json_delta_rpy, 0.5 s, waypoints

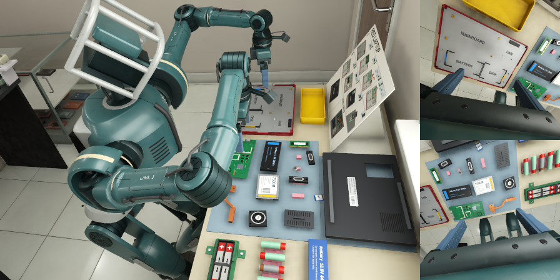R 352 7 253, 0 0 -100, 0 -100 0, 110. L 365 423 170, 1 -9 -100, 17 -98 9, 110. Base. Camera 507 -690 866, -26 71 -66, 97 21 -15

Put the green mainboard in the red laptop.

{"right": {"position": {"x": -0.1, "y": 0.1, "z": 0.8}, "rotation": {"roll": 0.0, "pitch": -0.1, "yaw": 0.0}}, "left": {"position": {"x": -19.4, "y": -23.5, "z": -32.1}, "rotation": {"roll": -7.7, "pitch": 2.0, "yaw": 6.9}}, "base": {"forward": -0.4, "left": -0.3, "turn_left": 0.0}}
